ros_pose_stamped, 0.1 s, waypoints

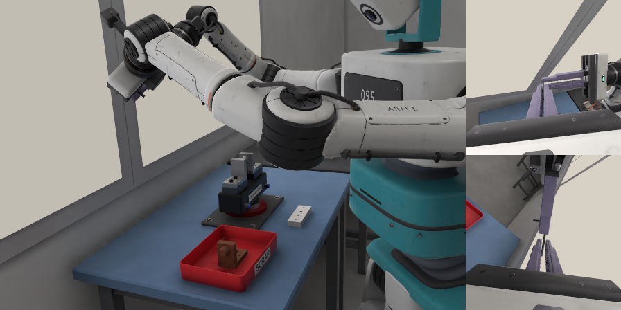R 566 -281 1238, 70 40 -59, 69 -20 69, 11. L 562 -241 1247, 17 -90 -41, -70 -40 59, 4. Base. Camera 526 709 1355, -17 -95 -27, -98 19 -6
right_pose: {position: {x: 0.5663, y: -0.2815, z: 1.2381}, orientation: {x: 0.638, y: 0.622, z: 0.439, w: 0.115}}
right_gripper: {position: 0.0107}
left_pose: {position: {x: 0.5625, y: -0.2406, z: 1.2469}, orientation: {x: 0.791, y: -0.280, z: 0.272, w: 0.472}}
left_gripper: {position: 0.0042}
base: {forward: 0.0000, left: 0.0000, turn_left: 0.000}

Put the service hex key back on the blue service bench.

right_pose: {position: {x: 0.5663, y: -0.2819, z: 1.2388}, orientation: {x: 0.639, y: 0.622, z: 0.439, w: 0.111}}
right_gripper: {position: 0.0000}
left_pose: {position: {x: 0.5625, y: -0.2406, z: 1.2470}, orientation: {x: 0.791, y: -0.278, z: 0.273, w: 0.471}}
left_gripper: {position: 0.0004}
base: {forward: 0.0000, left: 0.0000, turn_left: 0.001}
